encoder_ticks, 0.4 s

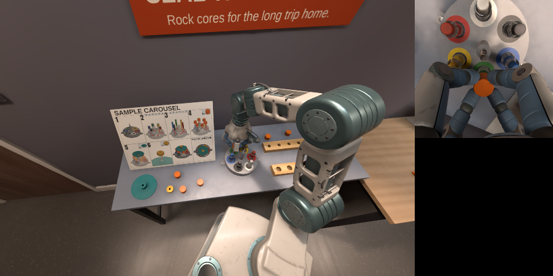R joints -3 -54 16 114 1 54 -56, 410 286 90, -2 -6 -100, -38 92 -5, 23, tips 0 -21 156, 20 0 157, 0 20 157, -20 0 156. Torso joints 553. Base. Head 31 55. Camera 2 200 714, 49 29 -82, 51 -86 0
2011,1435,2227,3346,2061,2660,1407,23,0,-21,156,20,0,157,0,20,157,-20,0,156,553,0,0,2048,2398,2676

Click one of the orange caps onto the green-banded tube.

2010,1436,2225,3343,2063,2666,1406,9,0,-14,153,7,0,150,0,7,150,-9,0,150,553,0,0,2048,2398,2676
